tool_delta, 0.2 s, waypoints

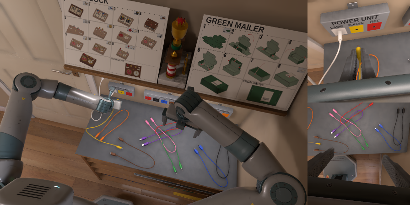R 149 837 386, 5 99 12, 92 0 -39, 128. L -181 1144 706, 13 80 59, 97 0 -22, 12. Base. Camera 1285, 4 85 52, 100 -4 0

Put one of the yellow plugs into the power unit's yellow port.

R500500500 L519501520500501500489 B500500500
